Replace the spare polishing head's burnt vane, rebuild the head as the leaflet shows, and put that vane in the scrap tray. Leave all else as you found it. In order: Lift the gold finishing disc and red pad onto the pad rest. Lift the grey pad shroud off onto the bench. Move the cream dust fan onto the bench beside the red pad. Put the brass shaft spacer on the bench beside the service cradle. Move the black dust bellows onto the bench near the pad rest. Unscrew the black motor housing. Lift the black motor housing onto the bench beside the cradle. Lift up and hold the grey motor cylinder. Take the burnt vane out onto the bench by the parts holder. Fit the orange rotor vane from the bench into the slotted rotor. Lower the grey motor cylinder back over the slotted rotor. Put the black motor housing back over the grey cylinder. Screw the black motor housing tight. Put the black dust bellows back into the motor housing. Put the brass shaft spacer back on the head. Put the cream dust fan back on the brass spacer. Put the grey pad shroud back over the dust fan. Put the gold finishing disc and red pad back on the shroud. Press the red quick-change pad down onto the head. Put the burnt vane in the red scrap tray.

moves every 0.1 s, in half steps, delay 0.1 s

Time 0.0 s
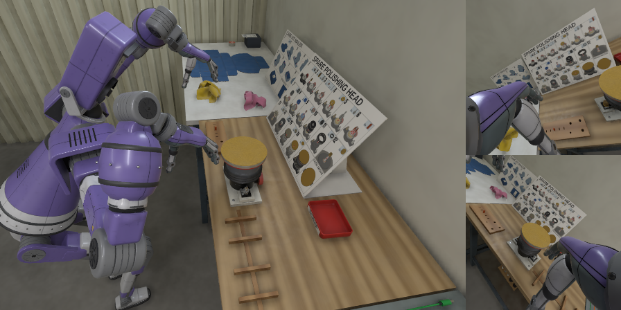C541 R474623378500600500588500548096t515488623i521606624m504606625r487607622e443632320 L473607465500600500412500452096t515512623i521394624m504394625r487393622e409590508

hold
R500494500 L500494500
R498482500e498482500 L498480498e500484498
R498464498e496466498 L498462498e498468496
R498450498e494450496 L498448498e496456494
R500442500e494442496 L498444500e495454490
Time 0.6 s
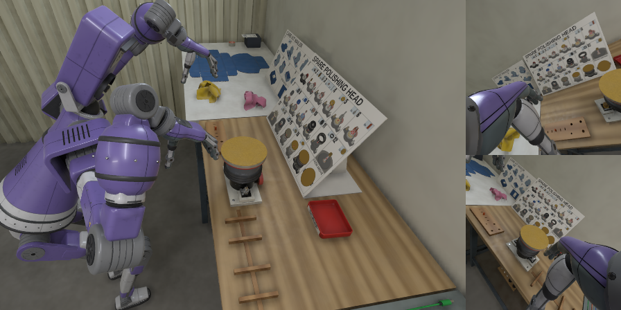C541 R474618378500600500588500548096t515488623i521606624m504606625r487607622e443628320 L473602465500600500412500452096t515512623i521394624m504394625r487393622e409586508

R500444502e492442496 L500444500e495454490
R500450500500500498500e494450496 L500452502e496458494
R500458500e494456496 L502458500e496460496
R502462500500500500500e494458496 L502462500e496460498
R502470502e498466498 L502472500e498466500
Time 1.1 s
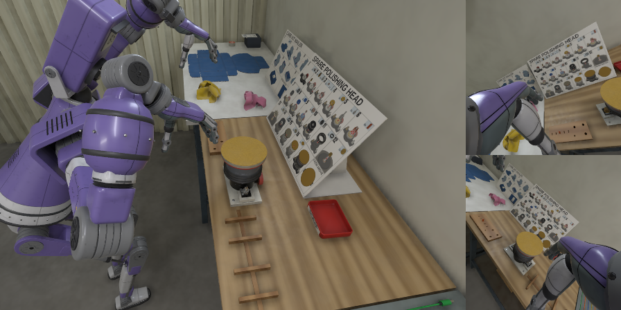C541 R474605378500600500588500548096t515488623i521606624m504606625r487607622e441614319 L473588465500600500412500452096t515512623i521394624m504394625r487393622e408575506

R502488502 L502490502
hold
hold
hold
hold
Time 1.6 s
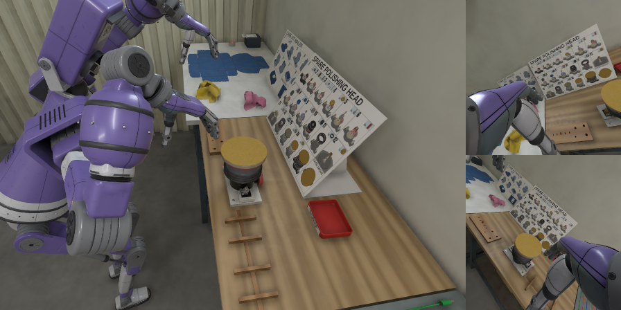C541 R474602378500600500588500548096t515488623i521606624m504606625r487607622e440610319 L473586465500600500412500452096t515512623i521394624m504394625r487393622e407571506

B500500499
B502496490
B506490475
B511482457
B514476442
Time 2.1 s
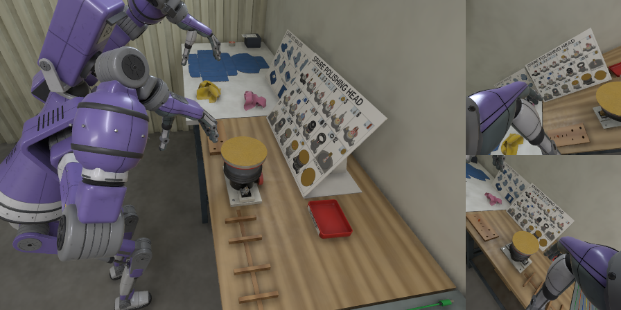C541 R474602372500600500590500544096t515488623i521606624m504606625r487607622e439610315 L477586459500600500410500456096t515512623i521394624m504394625r487393622e412571503

B516471432
L502500498 B517471431
B515474437
B513478445
B509484461
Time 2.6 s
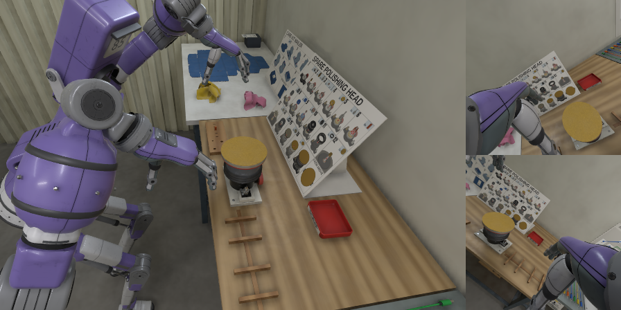C541 R474602337500600500598500522096t515488623i521606624m504606625r487607622e427610291 L497586422500600500403500478096t515512623i521394624m504394625r487393622e442571481

B505492480
hold
hold
hold
hold
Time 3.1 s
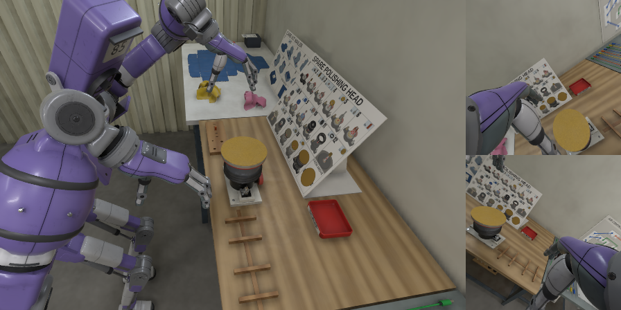C541 R473602330500600500599500517096t515488623i521606624m504606625r487607622e422610284 L500586413500600500402500483096t515512623i521394624m504394625r487393622e450571472

hold
hold
hold
E504500
E524503
E554506
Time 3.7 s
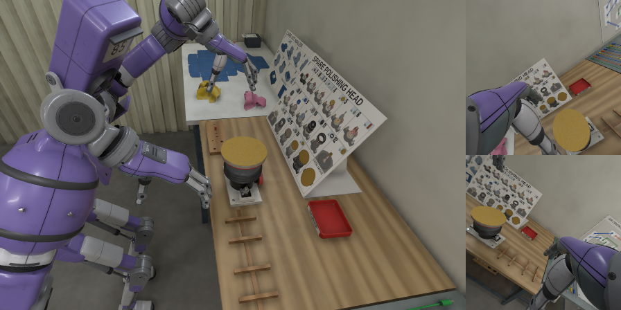C541 R473602330500600500599500517096t515488623i521606624m504606625r487607622e422610284 L500586413500600500401500483096t515512623i521394624m504394625r487393622e450571472

E584510
E600511
E594511
E566508
hold
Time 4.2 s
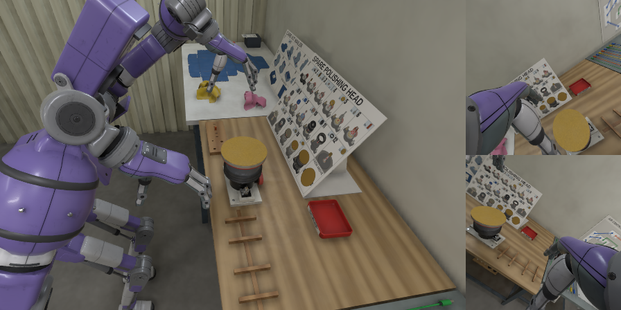C541 R473602330500600500599500517096t515488623i521606624m504606625r487607622e422610284 L500586413500600500401500483096t515512623i521394624m504394625r487393622e450571472

hold
hold
hold
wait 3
R502500500
R508500501502502498500
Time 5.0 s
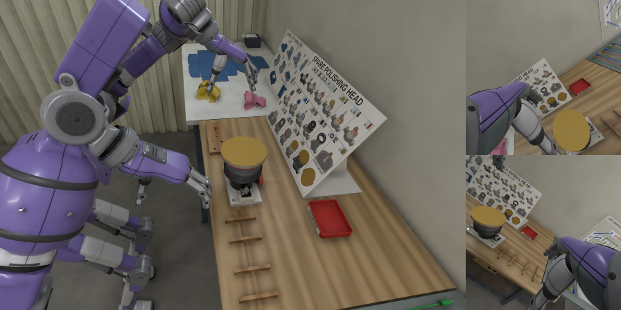C541 R473602330500600500599500517096t515488623i521606624m504606625r487607622e422610284 L500586413500600500401500483096t515512623i521394624m504394625r487393622e450571472

R520502502503504494500
R532502502505506493500
R544502503507508489500
R554502505510512485500
R562504504510512483500
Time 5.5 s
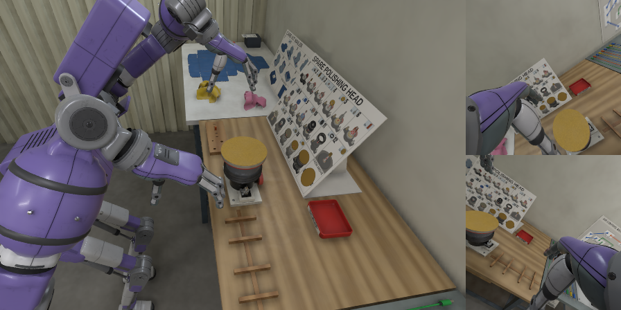C541 R480602331506600504599493512096t515488623i521606624m504606625r487607622e422610284 L500586413500600500401500483096t515512623i521394624m504394625r487393622e450571472

R570504503509512479500
R576504501509512477500e506508503
R582504502507512475500e512514501 Le500500498
R582504502507512473500e516516504
R590504503506510467500
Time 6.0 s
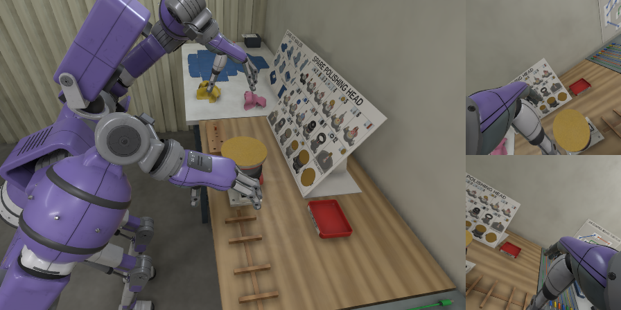C541 R499603331524597510597476501096t515488623i521606624m504606625r487607622e423611285 L500586413500600500401500483096t515512623i521394624m504394625r487393622e450570472

R588506505504508466500e514516504
R580508508502504470500e508506503 Le500500498
R573504511498500469500e508504501
R567504516498498469500e512506503 Le498498500
R558510517497496473500e506504501
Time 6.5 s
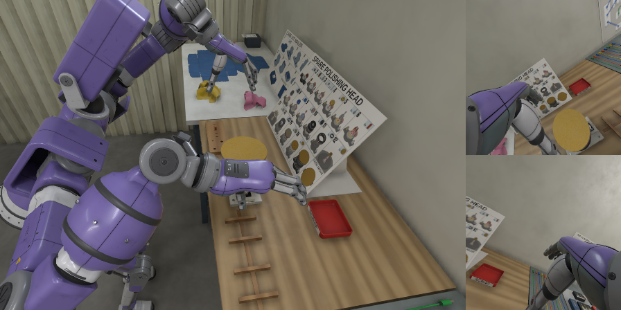C541 R521604333549586510587451497096t515488623i521606624m504606625r487607622e427614285 L500586413500600500401500483096t515512623i521394624m504394625r487393622e450571472

R548508518495492473500e506504499
R540510521495490477500e504502499
R534512522495490479500e506500501
R528510522494490483500e504498500 Le498498502
R522512521496492487500
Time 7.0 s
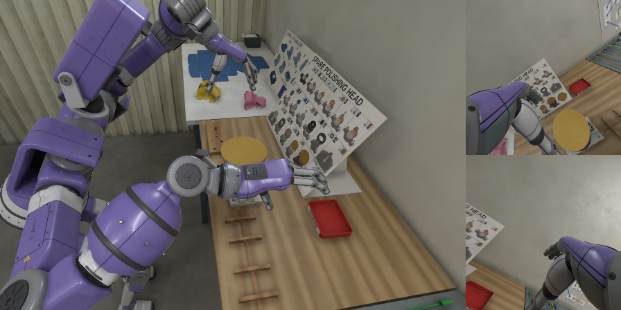C541 R532607338565575510575434505096t515488623i521606624m504606625r487607622e429615286 L500586413500600500401500483096t515512623i521394624m504394625r487393622e450570473

R514508516495492489500
R508510513497494492500
R505506507497496494500
hold
R502500502
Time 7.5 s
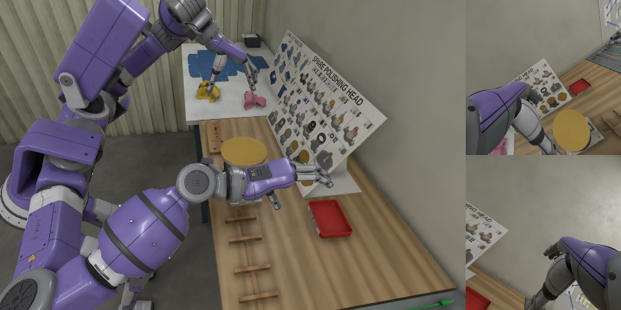C541 R536609341570571511570429512096t515488623i521606624m504606625r487607622e430616286 L500586413500600500401500483096t515512623i521394624m504394625r487393622e450570473

hold
R500500500
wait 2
L499502496496502501500
L497508490491504505500
L494512483485506508500e501506512
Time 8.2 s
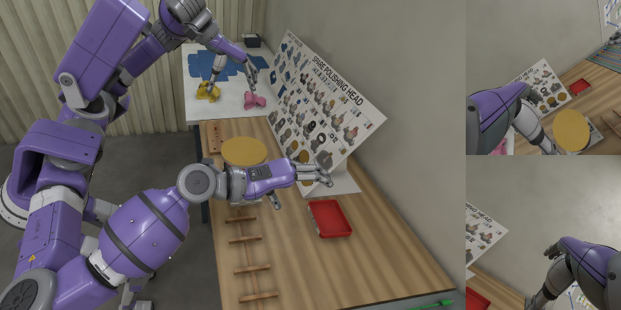C541 R536609341570571511570429512096t515488623i521606624m504606625r487607622e430616287 L500586413500600500401500483096t515512623i521394624m504394625r487393622e450570473

L489512476477508509500e498504518
L482512470468510512500e499508524
L476514463462512517500e501514526
L471512456455512523500e500518530
L463504453448512528500e502522532
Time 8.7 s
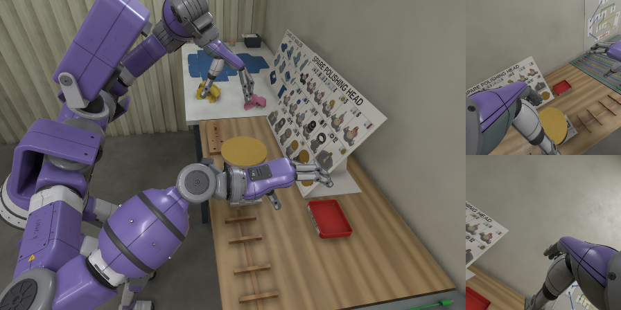C541 R536609341570571511570429512096t515488623i521606624m504606625r487607622e430616287 L496589406491598481401489491096t515512623i521394624m504394625r487393622e450572477

L456492452442510531500e499522538
L451478454437508537500e499526540
L447462455430506544500e497530544
L446444461423502551500e494534548
L453426474420496559500e492536549
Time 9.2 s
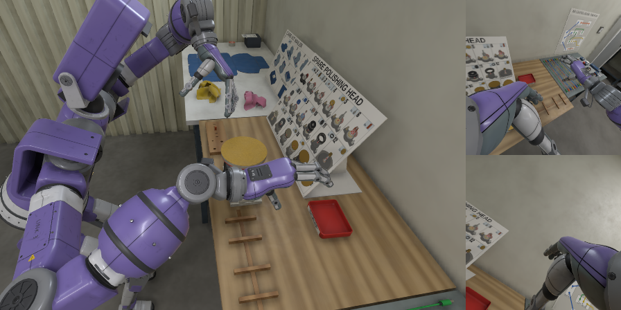C541 R536609341570571511570429512096t515488623i521606624m504606625r487607622e430616287 L485587392464572440408463512096t515512623i521394624m504394625r487393622e450578487

L465408492417492564500e490538551
L482394512415490572500e485540553
L504390533416486578500e483544552
L529392556417482584500e479544552
L553400579416478592500e476542551
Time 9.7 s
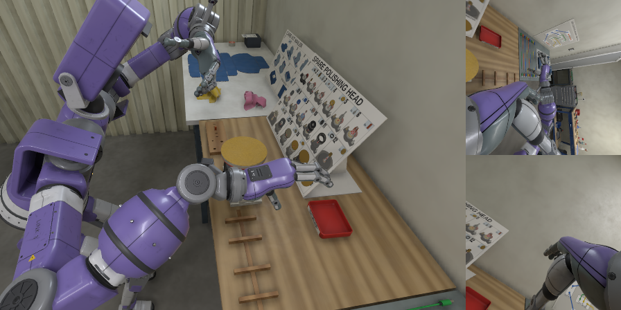C541 R536609341570571511570429512096t515488623i521606624m504606625r487607622e430616287 L476558389453480414439437548096t515512623i521394624m504394625r487393622e447588500

L576422600419476599500e472542551
L598452617421474605500e468544550
L611484627422474609500e468542544
L616512625423480617500
L609532612418490625500
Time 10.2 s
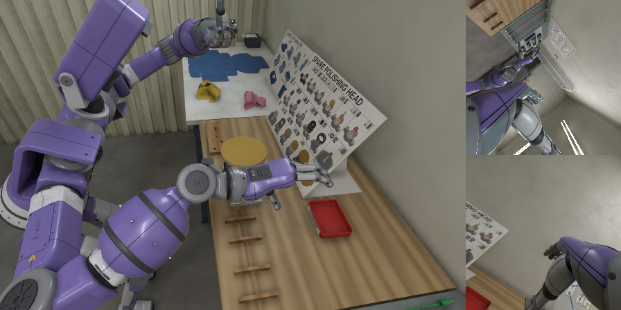C541 R536609341570571511570429512096t515488623i521606624m504606625r487607622e430616287 L499539416522415452479448583096t515512623i521394624m504394625r487393622e440598512

L595558596414498628500
L581584582411500630500
L558606568414500626500
L532622550420500623500
L506628533427498618500
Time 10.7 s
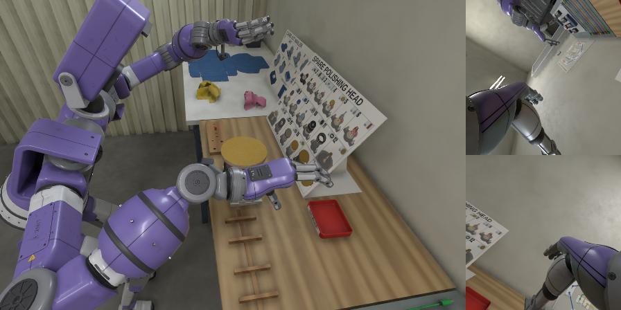C541 R536609341570571511570429512096t515488623i521606624m504606625r487607622e430616286 L524557442597474502501513599096t515512623i521394624m504394625r487393622e437606516

L484624518434496611500
L465618508441494606500
L449606504450494599500e493518507
L443596507458490592500e493522507
L445592519468484583500e491518507
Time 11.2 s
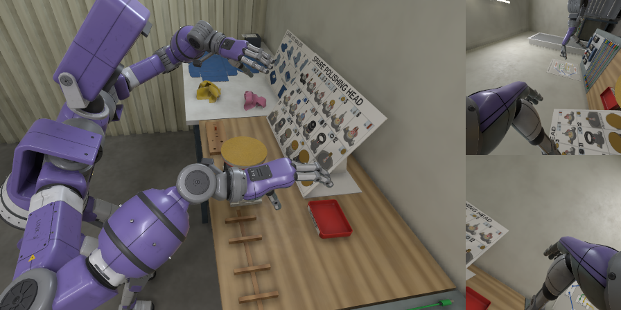C541 R536609341570571511570429512096t515488623i521606624m504606625r487607622e430616287 L519592447575565493463550578096t515512623i521394624m504394625r487393622e434610519

L457582537480478568500e485512510
L470576551489474555500e485516510
L477562554497474544500e487516508
L482554550500476536500e487512508
L483542540501482528500e489508507
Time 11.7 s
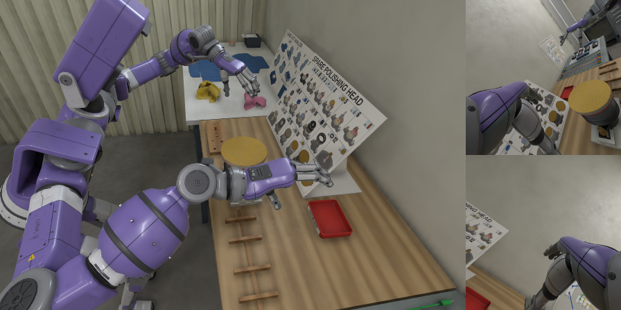C541 R536609341570571511570429512096t515488623i521606624m504606625r487607622e430616287 L507614456530595489425530559096t515512623i521394624m504394625r487393622e430614522

L486530529500486520500e491508505
L492516517501492512500
L497508508501496506500
hold
hold
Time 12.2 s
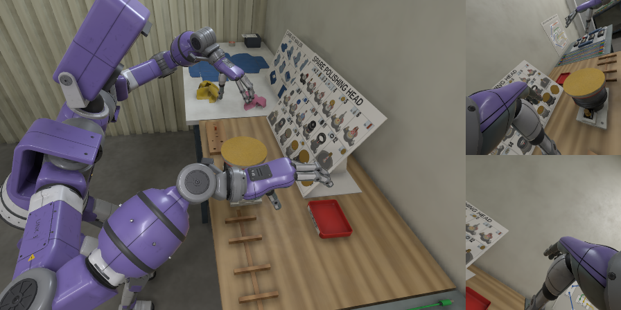C541 R536609341570571511570429512096t515488623i521606624m504606625r487607622e430616286 L503621463515598491415517550096t515512623i521394624m504394625r487393622e428616523

hold
Lt500502500i500497499m500499500
Lt500508496i500490495m500494497r500497499
Lt500516491i500484490m500490493r500492495
Lt501519487i500480486m500482487r500482488
Lt502516487i500485488m500482486r500480486
Lt499510491i500491491r500486489
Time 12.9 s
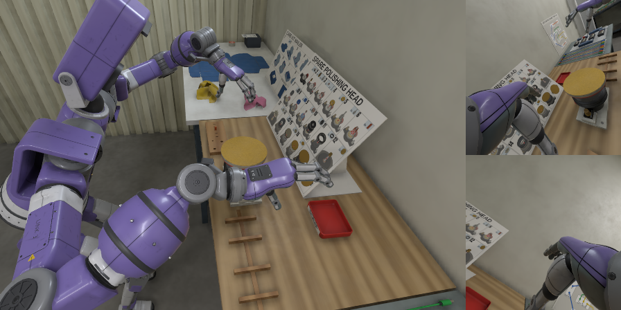C541 R536609341570571511570429512096t515488623i521606624m504606625r487607622e430616286 L503621463515599491415517550096t515527615i521380616m504383618r487385617e428616523

Lt497504496i500496496m500493495r500493494
Lt499502498r500497497
Rt500501500i500499500m500499500r500499500 Lt500499500i500502501m500500501r500501501
R489510509503496494500t500506501i500494501m500493500r500493500 L500506498502494502500t501496504i500506505m500505504r500505504
R473526523506492487500t500511501i500489501m500488500r500488500 L503514494501488504500m500506505
